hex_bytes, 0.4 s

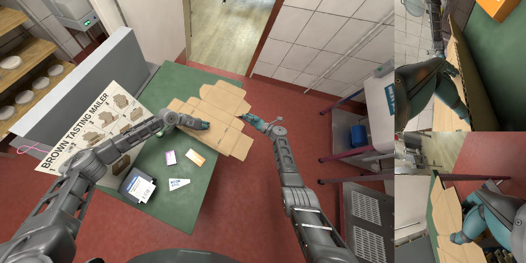R 284 700 431, -91 -13 39, 18 72 67, 60, tips 15 10 124, 21 84 125, 4 85 125, -12 84 121. L 2 694 355, 23 84 49, -93 4 37, 96, tips 13 14 122, 21 -106 124, 4 -106 126, -13 -107 122. Base. Head 5 66. Camera 1567, 0 91 41, 100 0 0

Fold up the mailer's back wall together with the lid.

9325BE91D7EF62563360F80080080080080080080080080080080080080080080080080080010080E7F2802800800800800800800800800800800800800800800
